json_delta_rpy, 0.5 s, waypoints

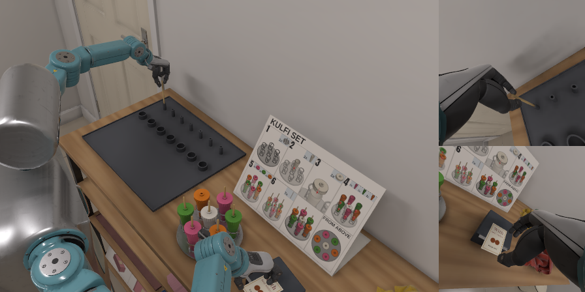R 444 -318 150, 0 0 -100, 98 -19 0, 55, tips 15 12 124, 21 82 125, 4 82 126. L 601 606 142, 1 0 -100, -93 -38 0, 5, tips 15 -32 124, 15 -61 125, 6 -44 73. Base. Camera 99 -749 1083, 37 65 -67, 87 -49 1

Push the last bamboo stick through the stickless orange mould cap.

{"right": {"position": {"x": 0.0, "y": -0.1, "z": 0.0}, "grip": 0.58, "thumb": {"thumb_x": 0.2, "thumb_y": -0.2, "thumb_z": 0.0}, "index": {"index_x": 0.0, "index_y": -0.1, "index_z": 0.0}, "middle": {"middle_x": 0.0, "middle_y": -0.1, "middle_z": 0.0}}, "left": {"position": {"x": 0.0, "y": 0.0, "z": 0.5}, "grip": 0.00, "thumb": {"thumb_x": 0.0, "thumb_y": -6.9, "thumb_z": 0.4}, "index": {"index_x": 1.1, "index_y": 6.4, "index_z": 0.3}, "middle": {"middle_x": 0.0, "middle_y": -0.1, "middle_z": 0.7}}, "base": {"forward": 0.1, "left": 0.1, "turn_left": 0.0}}
